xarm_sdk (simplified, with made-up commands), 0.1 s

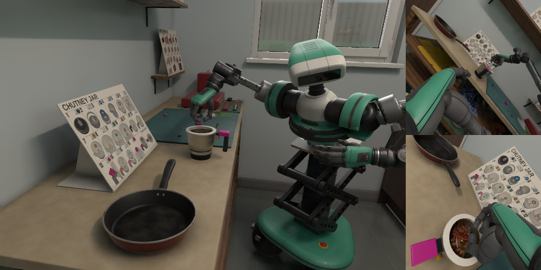R 682 -126 943, 0 0 -100, 100 -2 0, 3, tips 17 34 107, 18 61 108, 7 43 74, -10 40 66, -22 39 60. L 378 228 904, -5 -100 -4, -100 5 2, 96, tips 15 22 118, 21 -115 119, 4 -116 120, -13 -116 117, -28 -112 96. Base. Camera 1300 718 1244, -56 -76 -32, -81 59 3
right.set_servo_cartesian([682.0, -126.1, 943.0, -179.8, 0.0, 89.1])
right.set_gripper_position(28)
right.move_thumb(17.2, 33.6, 106.9)
right.move_index(18.0, 60.6, 107.9)
right.move_middle(6.6, 42.9, 74.1)
right.move_ring(-9.6, 40.4, 65.7)
right.move_little(-21.7, 39.0, 59.5)
left.set_servo_cartesian([378.2, 227.8, 903.9, 157.8, -87.3, -70.9])
left.set_gripper_position(850)
left.move_thumb(15.5, 21.7, 117.9)
left.move_index(20.6, -114.9, 119.0)
left.move_middle(3.6, -115.5, 119.9)
left.move_ring(-12.6, -115.5, 116.7)
left.move_little(-28.3, -112.5, 96.5)
base.move(0.0, 0.0, 0.0)

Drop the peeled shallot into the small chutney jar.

right.set_servo_cartesian([677.9, -143.5, 939.5, -179.4, 0.4, 89.1])
right.set_gripper_position(91)
right.move_thumb(17.2, 26.6, 107.9)
right.move_index(17.0, 67.6, 107.9)
right.move_middle(6.5, 43.0, 74.4)
right.move_ring(-9.7, 40.6, 65.1)
right.move_little(-21.6, 39.0, 59.5)
left.set_servo_cartesian([378.3, 227.9, 903.9, 158.0, -87.3, -71.0])
left.move_thumb(15.4, 21.8, 117.8)
left.move_index(21.4, -114.3, 119.1)
left.move_middle(3.6, -115.4, 119.9)
left.move_ring(-12.6, -115.6, 116.7)
left.move_little(-28.4, -112.8, 96.2)
